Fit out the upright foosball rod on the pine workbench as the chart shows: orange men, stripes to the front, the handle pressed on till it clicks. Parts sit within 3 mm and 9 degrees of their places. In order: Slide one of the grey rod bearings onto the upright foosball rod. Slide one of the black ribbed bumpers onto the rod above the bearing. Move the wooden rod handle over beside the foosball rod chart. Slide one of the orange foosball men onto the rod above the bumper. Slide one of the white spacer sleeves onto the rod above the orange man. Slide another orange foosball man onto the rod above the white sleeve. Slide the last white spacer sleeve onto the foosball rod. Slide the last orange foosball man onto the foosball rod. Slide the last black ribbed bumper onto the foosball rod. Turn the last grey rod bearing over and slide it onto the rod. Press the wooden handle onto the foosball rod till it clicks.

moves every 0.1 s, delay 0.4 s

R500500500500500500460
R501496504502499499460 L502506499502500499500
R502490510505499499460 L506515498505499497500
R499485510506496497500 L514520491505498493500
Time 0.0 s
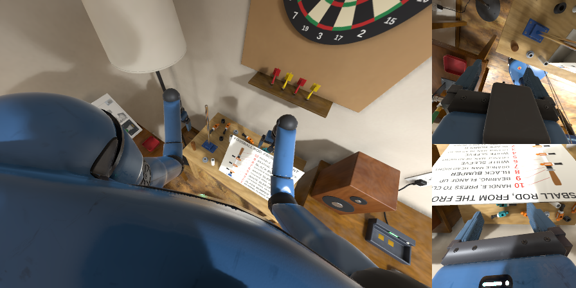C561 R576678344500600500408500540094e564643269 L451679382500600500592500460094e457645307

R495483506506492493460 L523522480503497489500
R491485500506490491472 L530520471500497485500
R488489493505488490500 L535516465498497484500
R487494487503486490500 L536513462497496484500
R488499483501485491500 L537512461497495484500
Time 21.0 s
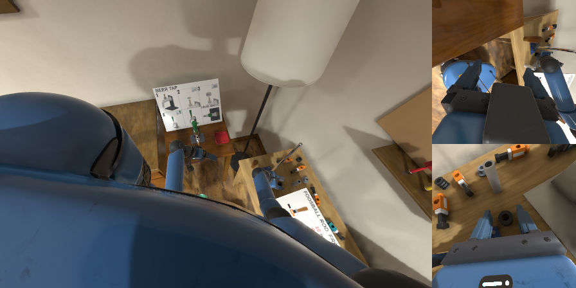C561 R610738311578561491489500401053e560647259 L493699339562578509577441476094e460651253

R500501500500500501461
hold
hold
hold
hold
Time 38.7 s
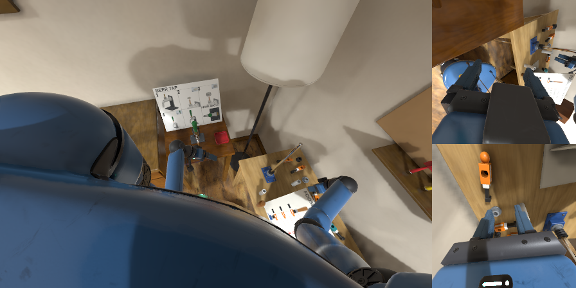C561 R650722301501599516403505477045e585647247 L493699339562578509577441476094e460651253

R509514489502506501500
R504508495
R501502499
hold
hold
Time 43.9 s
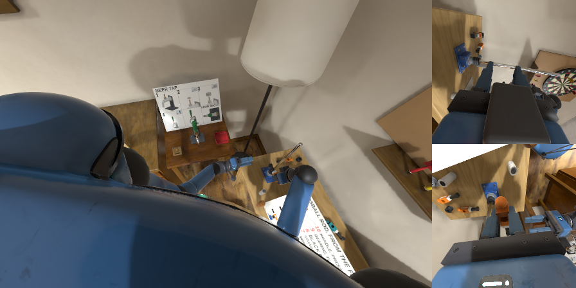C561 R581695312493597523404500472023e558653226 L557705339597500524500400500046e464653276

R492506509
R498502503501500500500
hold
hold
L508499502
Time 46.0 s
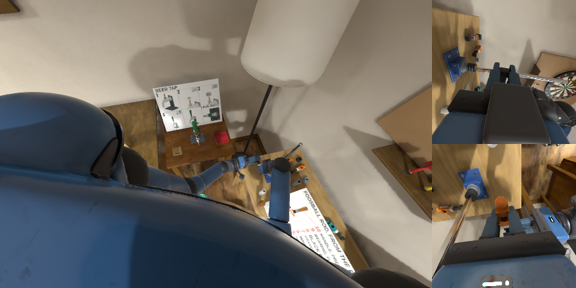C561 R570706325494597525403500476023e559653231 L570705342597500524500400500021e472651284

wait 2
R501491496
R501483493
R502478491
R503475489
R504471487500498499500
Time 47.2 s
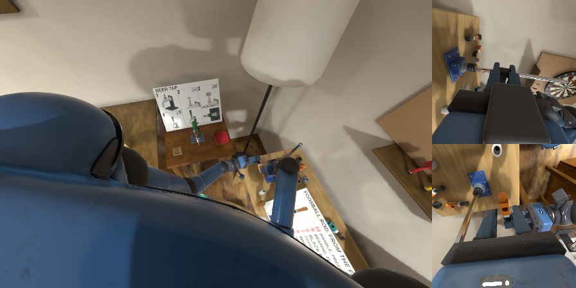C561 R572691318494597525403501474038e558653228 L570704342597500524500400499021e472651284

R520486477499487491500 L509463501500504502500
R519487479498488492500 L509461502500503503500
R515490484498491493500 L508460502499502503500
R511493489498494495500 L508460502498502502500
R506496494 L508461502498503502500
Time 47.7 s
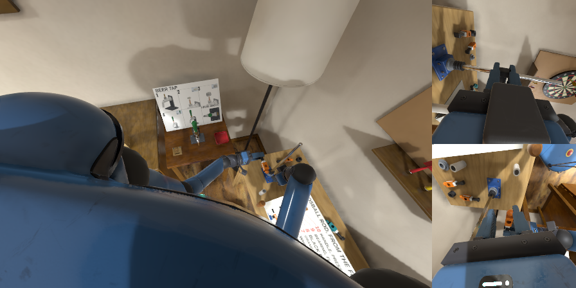C561 R583679305505597524415516451038e556653221 L573690343598503519503400501021e468652279

L508461502499503503500
L508462501498503504500
L508465500498502503500
L507473500498501502500
L505480500499501502500
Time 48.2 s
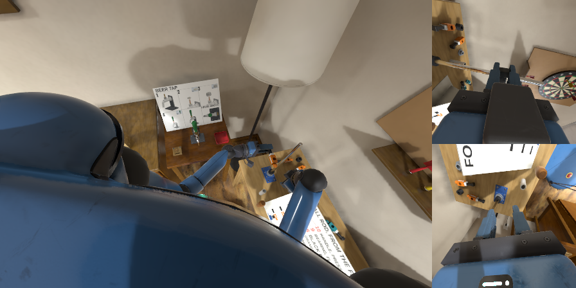C561 R588676299509597523421521442038e555653219 L578668344599509514509400502021e466652278

L503489500
hold
hold
hold
R500501500 L499502499
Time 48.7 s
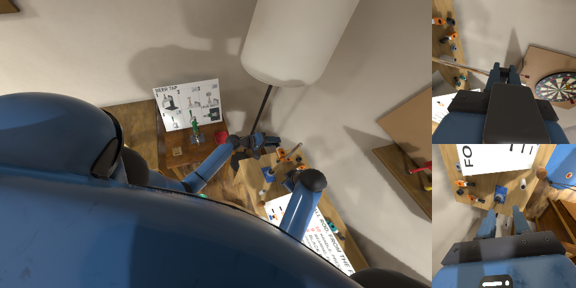C561 R588676299509597523421521442038e555653219 L581655344598514511514401504021e468652280

R500506500e500506500 L499507499e499507499
R500513499e500514500 L500513500e500514500
R500519500e500519499 L500519500499500500500e500519500
R500524500e499520498 L500523500e500520500
R500525500e499520498 L500525500e500520500
R500522500e500520499 L500522500e500520500
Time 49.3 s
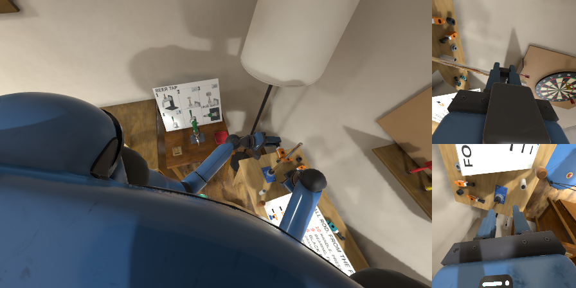C561 R588676299509597523421521442038e555654219 L581655344598514511514401504021e468653280

R500519500e500520500 L500519500e500520500
R500519500e500520500 L500519500e500520500
R500518500e500520500 L500519500e500520500
R500518500e500520500 L500518500e500520500
R500519500e500520500 L500519500e500520500
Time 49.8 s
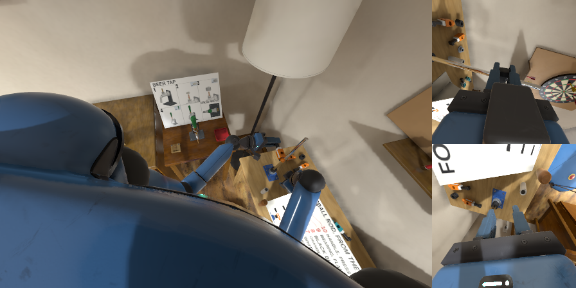C561 R588678299509597522421521442038e555654218 L581657344598514511514401505021e468653280

R500519500e500520500 L500519500e500520500
R500520500e500520500 L500519500e500520500
R500519500e500520500 L500519500e500520500
R500515500e501520502 L500515500e500520500
R500508500e501515503 L500508500e500515500
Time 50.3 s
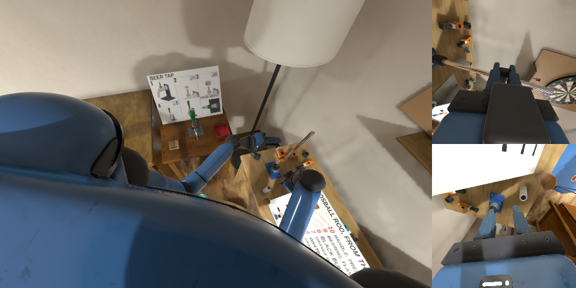C561 R588677299509597523421521442038e555654218 L581657344598514511514401505021e468653280

hold
hold
hold
hold
hold
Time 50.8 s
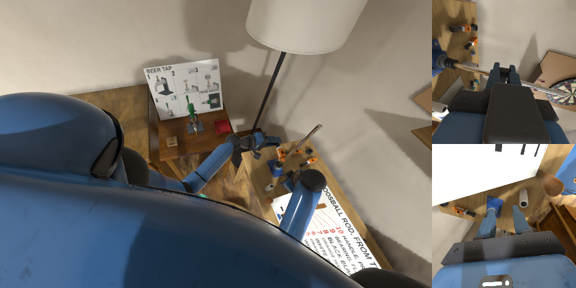C561 R588676299509597523421521442038e555653219 L581655344598514511514401505021e468652280

L500491497501501500500
L500480495502501499500
L500469494503502499500
L499460495503502499500
L497454499502501498500
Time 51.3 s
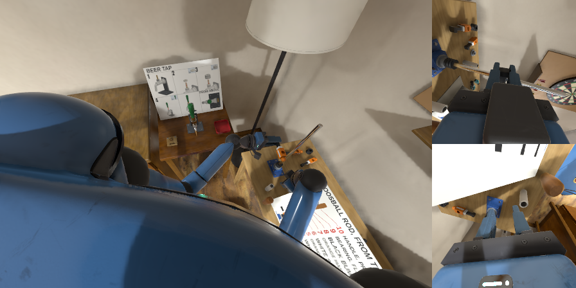C561 R588676299509597523421521442038e555653219 L581653344598514511514401504021e468652280

L496452504501500497500
L497451508499499497500
L498451509498499497500
L501451506498500496500
L504451503498500496500
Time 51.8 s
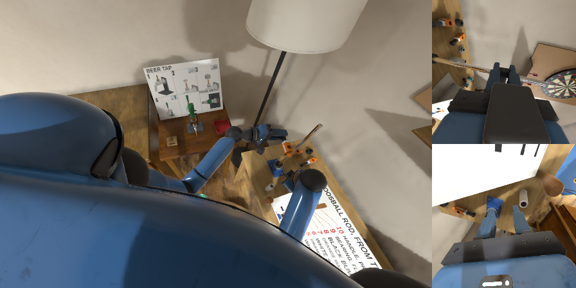C561 R588676299509597523421521442038e555653219 L580634343599512509512401500021e470652281

L508451500498498496500
L512453499499495496500
L520465502501492496500
L526479505503490496500
L524495505503493498500
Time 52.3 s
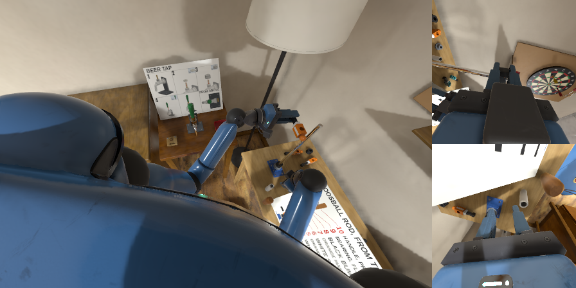C561 R588676299509597523421521442038e555653219 L581607346599505510505400503021e477649290

L518506504502496500500
L509506503502498500500
hold
hold
L500500499
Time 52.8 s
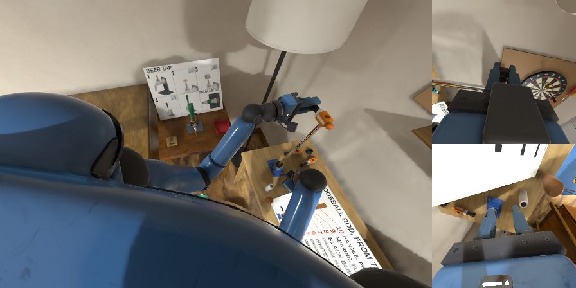C561 R588676299509597523421521442038e555653219 L593595348597500524500400501021e488645294

hold
L500504500500500501500
L499509500
L499510500500499501500
L500509500
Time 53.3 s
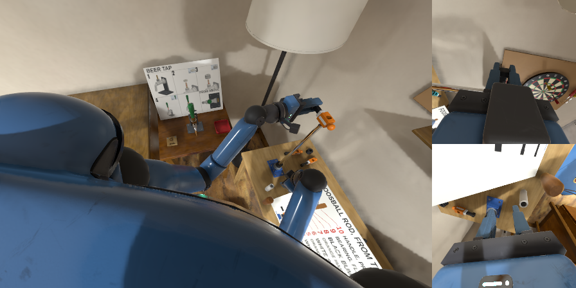C561 R588676299509597523421521442038e555653219 L594596348597500524500400500021e488645294

L500510500
L500513500
L500520500
L500527500
L500537500
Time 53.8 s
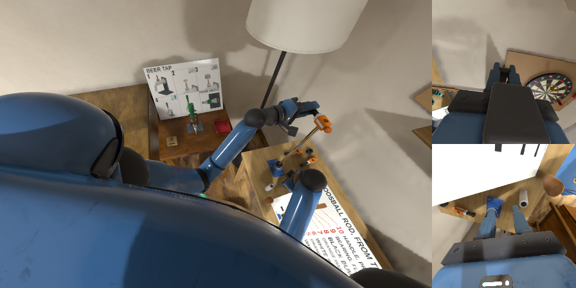C561 R588676299509597523421521442038e555653219 L593601348597501525501400500021e486646292

L500544500
L500547500
L500548500
L500549500
L500549500
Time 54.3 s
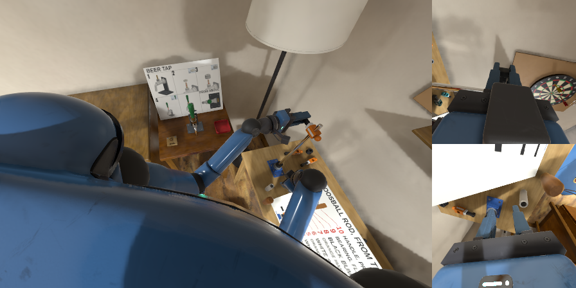C561 R588676299509597523421521442038e555653219 L593618348597501525501400499021e480649287

L500546500
L500544500
L500540500
L500538499
L500536499
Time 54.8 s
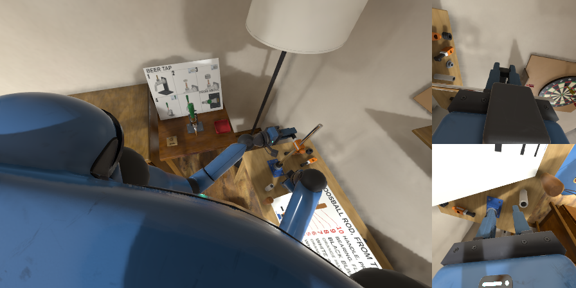C561 R588676299509597523421521442038e555653219 L593645348597501525501400500021e475651283

L500535500
L500535500
L500535500
L500535500
L500534500
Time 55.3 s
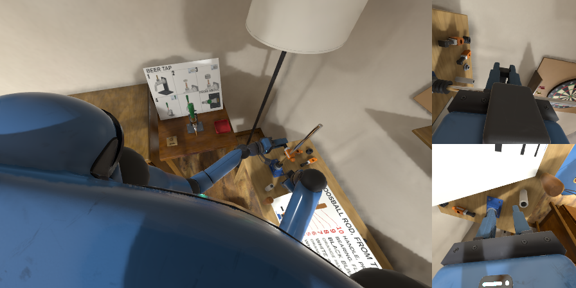C561 R588676299509597523421521442038e555653219 L593666348597501525501400500021e476651284

L500530499
L501524499
L500517500
L500511500500501500517
L500505499
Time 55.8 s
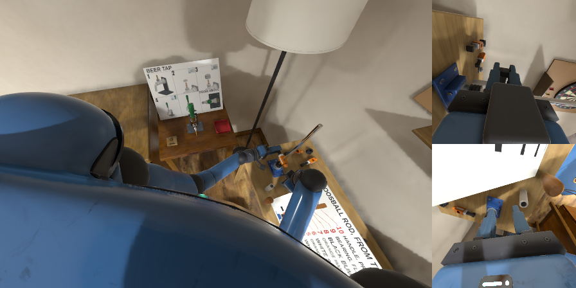C561 R588676299509597522421521442038e555653219 L593685348597501525501400500021e481649288

hold
hold
L500500500
hold
hold
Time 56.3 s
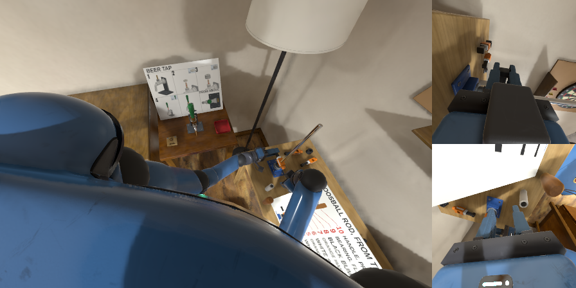C561 R588676299509597523421521442038e555653219 L593690348597500525500400500023e484647291

hold
R506495503500498497500 L491500497
R514490506500496494500 L480500495
R520487508500495491500 L472500493
R524485510499493488500 L467499493500499500500
R526485512497491487500 L460501492500496499500
R526486514496491487500 L454503493500494497500
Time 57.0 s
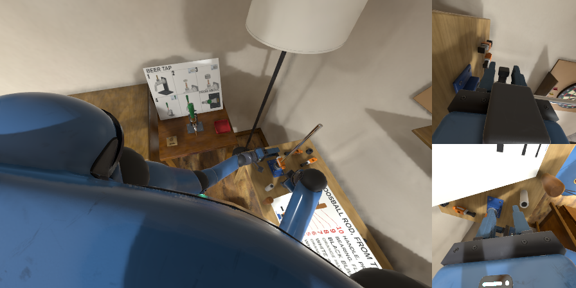C561 R590674300512597523423523441038e556653221 L590691347597501524501400500038e480649288

R524490514494491487500 L450505496500491496500
R521494514493491487500 L448505499501488497500
R519498514493490488500 L447506499502487498500
R519502513492490488508 L447506497502488497500
R521506512491491488500 L447506496502488497500
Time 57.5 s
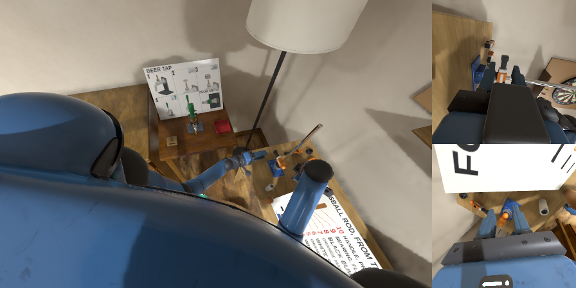C561 R604667307530593522440536429038e560653232 L569692343595499531499400500038e463653274

R522510510492491489500 L448507496502489497500
R523512507492490488500 L450507495502489496500
R523513504492490488500 L455505493502489496500
R519512502492491488500 L465503492502491497500
R515512500492491489500 L476502493502493498500
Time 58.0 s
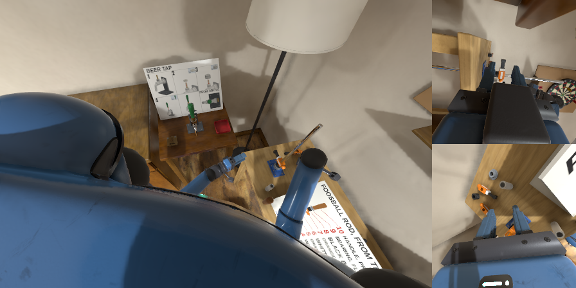C561 R614668314546588515460535415038e562652238 L543695342587495550495400497038e452652260

R511512499491491489500 L487501496
R508511498490491489500
R505511498490492490500
R504511496490493490500
R503511494490493491500
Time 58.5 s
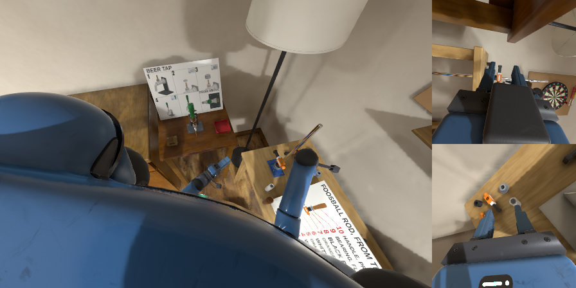C561 R626675316563577511486525404046e562652237 L520698337576488564491401492038e448649249

R502512494490494492500 L500500500
R503511495492496493500
R503510495495498495500
R502506497498499498500
hold
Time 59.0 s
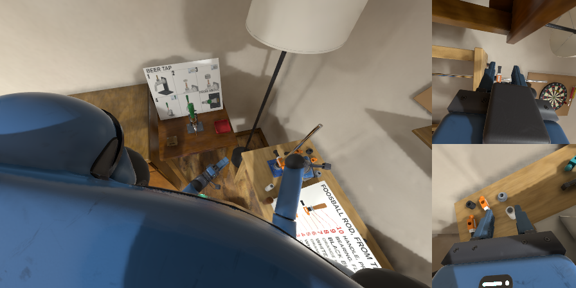C561 R628681314575566507504507400046e560653234 L520697337576488564491401492038e448649249

R500500500
hold
R500501500
R502507500
R505514500
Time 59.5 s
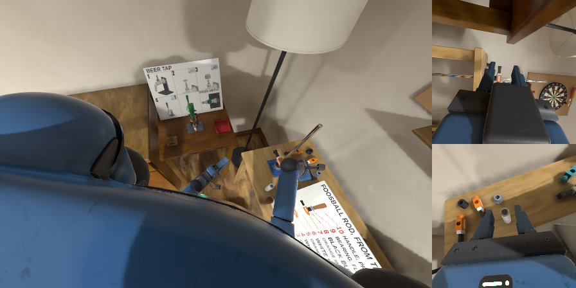C561 R630685312579562505507500400046e560653233 L520697337576488564491401492038e448649249

R507518500
R507520500
R507519500
R506518501
R506517501
R506516500500500500460
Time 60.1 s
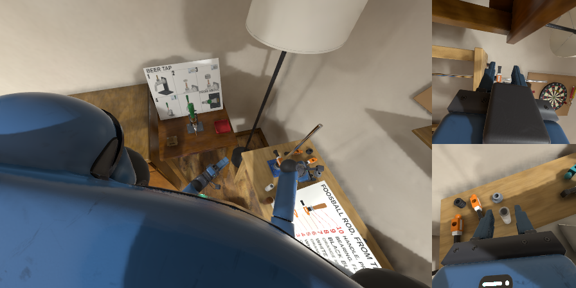C561 R632692312579562505507500400046e561653234 L520697337576488564491401492038e448649249

R505514500500500500460
R504512500500500500460
R502507500
R501502500500500500468
hold
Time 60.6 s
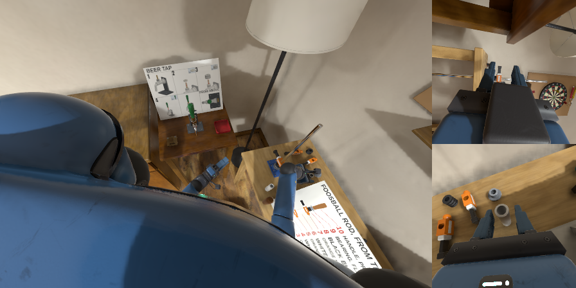C561 R635701313579562505507500400046e561652236 L520697337576488564491401492038e448649249

hold
hold
hold
hold
hold
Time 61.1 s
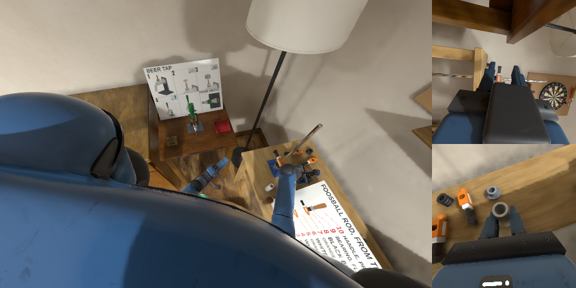C561 R636704313579561505507500400026e562652237 L520697337576488564491401492038e448649249

R500491500
R499479500
R495470500499499500500
R489464500499497499500
R480461500498495499500
R472461500497494499500
R467461499497492498500
R465461497497491498500
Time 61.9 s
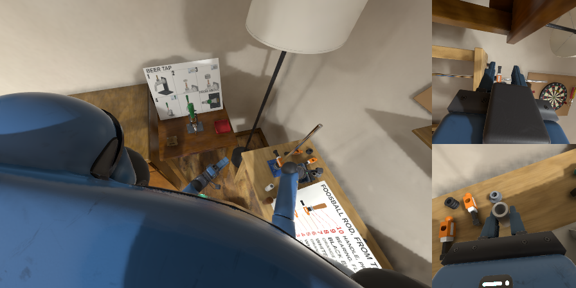C561 R635696313579562505507499400026e561653235 L520697337576488564491401492038e448649249

R465462496497491499500
R466463496498491500500
R466462498499490501500
R466461500500489501500
R467460504501490502500
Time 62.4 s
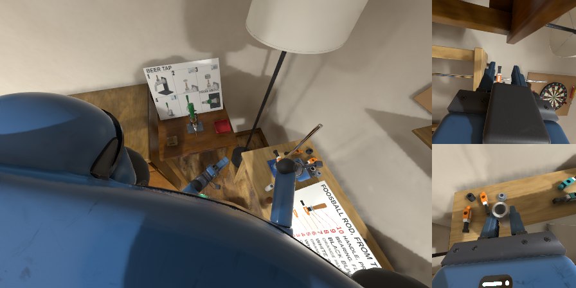C561 R620674312579560513521495402026e558653227 L520698337576488564491401492038e448649249

R469460508502490502500
R470459513502490502500
R471459516502491502500
R474461517502493501500
R478465516502494500500
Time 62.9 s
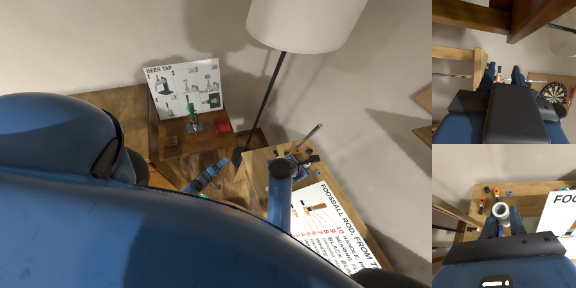C561 R601653311574561528539494408026e558653224 L520697337576488564491401492038e448650249

R483472514501495500500
R488480510501497501500
R494489505
hold
hold
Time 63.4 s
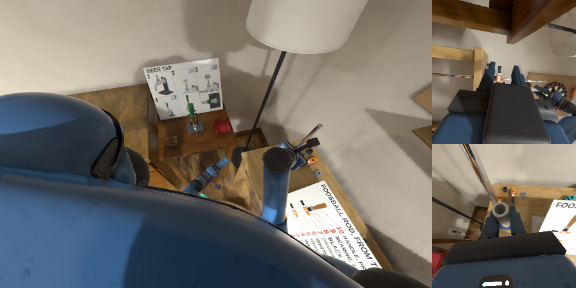C561 R585630320567562542554499416026e555652243 L520698337576488564491401492038e448649249

hold
R500498500 L500498500
R500494500e500494499 L500494500e499494500
R500487500e500487498 L500488500e500487501
R500481500e500481498 L500482500e500481500
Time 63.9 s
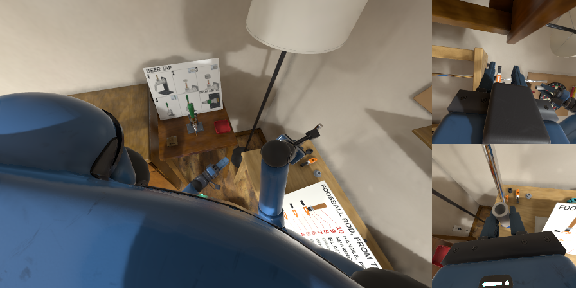C561 R583626322565562544555500417026e554651246 L520697337576488564491401492038e448649249

R500477500e500479501 L500477500e499479498
R500474500e499478504 L500473500e497478496
R500475499e499479503 L500475500e498479497
R500478500e500480500 L500478500e499480499
R500480500e500480499 L500480500e499480500
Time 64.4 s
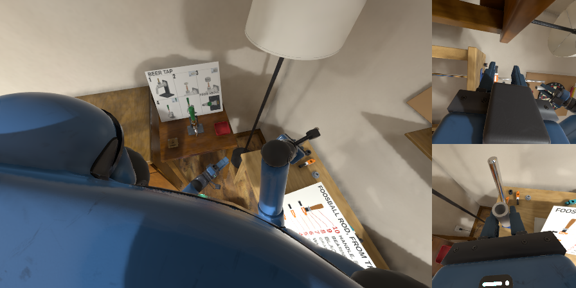C561 R583625322565562544556500417026e554651247 L520697337576488564491401492038e447649248

R500480500e500480499 L500480500e499480500
R500480500e500480499 L500480500e500480500
R500480500e500480499 L500481500e500480500
R500481500e500480498 L500481500e500480501
R500479500e500480499 L500479500e499479500
